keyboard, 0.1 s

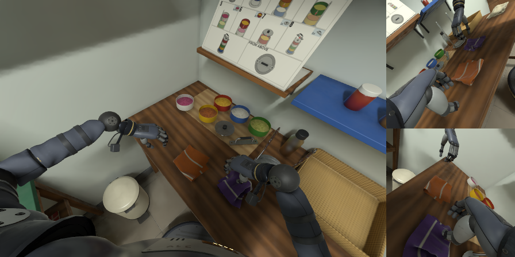R 162 594 224, -3 100 4, -64 -5 77, 40, tips 15 19 124, 21 74 125, 4 74 125, -13 74 122, -27 77 109. L -159 583 359, 18 98 3, -97 18 -16, 40, tips 15 -20 125, 21 -75 125, 4 -75 125, -13 -75 122, -28 -77 109. Base. Head 8 52. Camera 696, 0 79 62, 100 0 0

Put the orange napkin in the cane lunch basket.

R> a1 r1 w1
